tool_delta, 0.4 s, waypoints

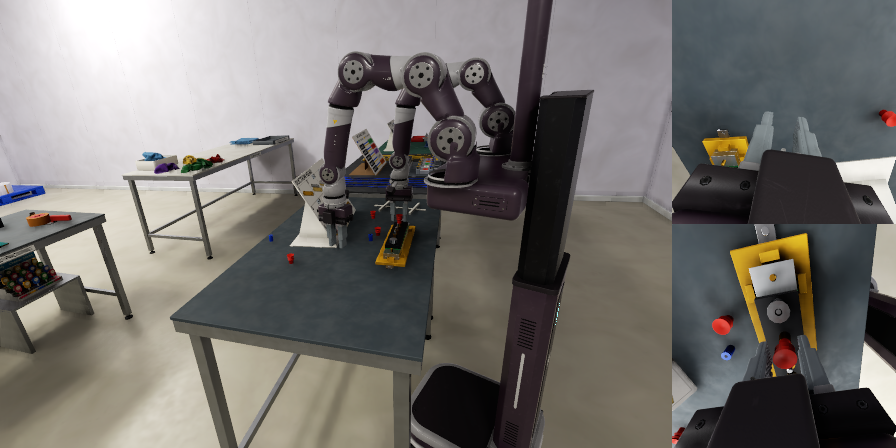R 210 478 1245, 0 100 0, 95 0 -31, 34. L -26 446 981, 0 100 0, -84 0 54, 27. Base. Camera 569, -3 36 93, 100 7 0

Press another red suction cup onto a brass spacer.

R500500496500500500500 L500500500 B500500500
